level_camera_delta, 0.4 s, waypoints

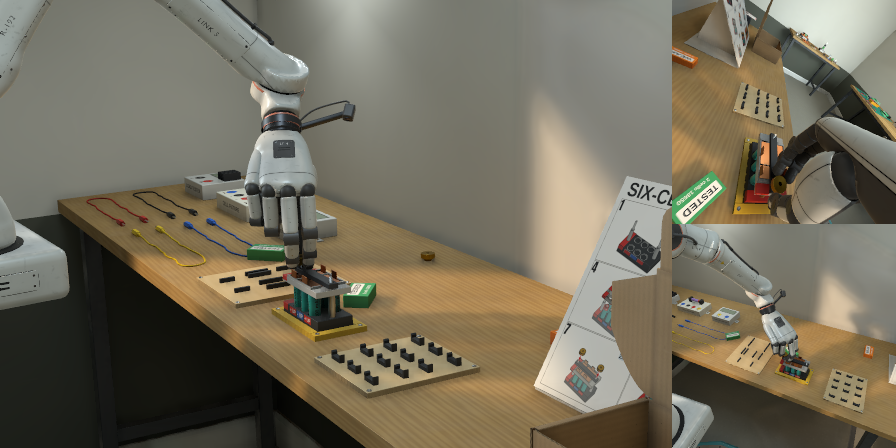R -73 466 1715, 0 100 1, 4 1 -100, 25, tips 21 44 176, 34 90 178, 8 90 178, -14 58 86, -31 57 78. Camera 567, -1 24 97, 100 3 0

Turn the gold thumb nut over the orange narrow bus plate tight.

R499499497499402498501t500499500m501501500r500500507l501499506
